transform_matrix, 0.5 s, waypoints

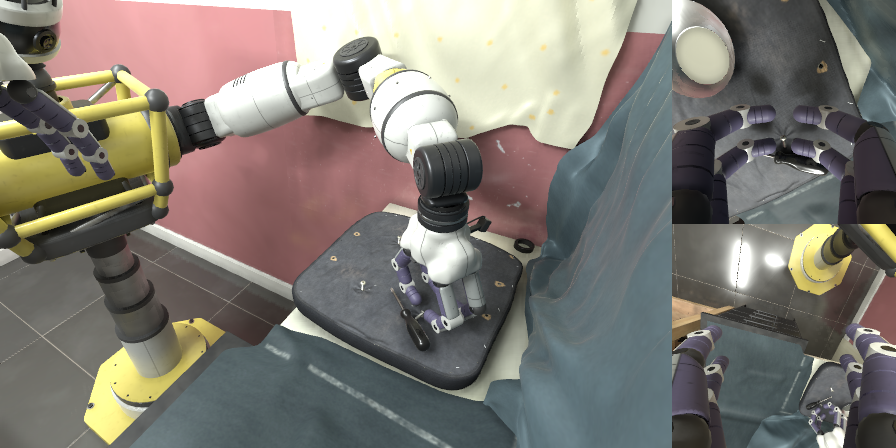R 479 -83 398, 0 0 -100, -58 81 0, 202, tips 29 -117 235, 29 116 235, -29 116 235, -29 -116 235. L 833 475 76, 3 11 -99, 96 -27 0, 25, tips 29 25 211, 29 -25 211, -29 -25 211, -29 25 211. Camera 1106 -32 672, -62 53 -58, 65 76 0
right matrix: -0.813 -0.582 0.000 0.479 -0.582 0.813 0.000 -0.083 0.000 0.000 -1.000 0.398; gripper: 0.202; thumb: 0.029 -0.117 0.235; index: 0.029 0.116 0.235; middle: -0.029 0.116 0.235; ring: -0.029 -0.116 0.235
left matrix: 0.272 0.962 0.030 0.833 0.955 -0.273 0.115 0.475 0.119 -0.002 -0.993 0.076; gripper: 0.025; thumb: 0.029 0.025 0.211; index: 0.029 -0.025 0.211; middle: -0.029 -0.025 0.211; ring: -0.029 0.025 0.211

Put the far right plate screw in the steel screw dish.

left matrix: 0.272 0.962 0.030 0.832 0.955 -0.273 0.115 0.475 0.119 -0.003 -0.993 0.059; thumb: 0.029 0.026 0.211
